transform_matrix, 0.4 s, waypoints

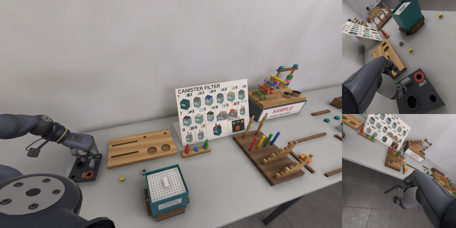R 386 -369 292, 0 0 -100, 85 52 0, 5, tips 15 32 125, 15 61 126, 7 44 74, -10 40 66, -21 39 60. L 249 548 79, 0 0 -100, -64 77 0, 25, tips 15 -19 124, 15 -75 125, 6 -43 75, -10 -40 66, -22 -39 60. Base. Head 33 39. Camera 122 47 628, 66 43 -62, 54 -84 0
right matrix: -0.520 0.854 0.004 0.386 0.854 0.520 0.000 -0.369 -0.002 0.003 -1.000 0.292; gripper: 0.005; thumb: 0.015 0.032 0.125; index: 0.015 0.061 0.126; middle: 0.007 0.044 0.074; ring: -0.010 0.040 0.066; little: -0.021 0.039 0.060
left matrix: -0.766 -0.643 0.001 0.249 -0.643 0.766 -0.002 0.548 0.001 -0.002 -1.000 0.079; gripper: 0.025; thumb: 0.015 -0.019 0.124; index: 0.015 -0.075 0.125; middle: 0.006 -0.043 0.075; ring: -0.010 -0.040 0.066; little: -0.022 -0.039 0.060
base: 0.000 0.000 0.000
head: 0.576 0.674

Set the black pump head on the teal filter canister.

right matrix: -0.520 0.854 0.004 0.385 0.854 0.520 0.001 -0.370 -0.001 0.004 -1.000 0.292; thumb: 0.015 0.033 0.125; middle: 0.007 0.043 0.074
left matrix: -0.768 -0.640 0.002 0.250 -0.640 0.768 -0.001 0.547 0.000 -0.002 -1.000 0.069; gripper: 0.021; thumb: 0.015 -0.024 0.124; index: 0.015 -0.071 0.125; little: -0.021 -0.039 0.060
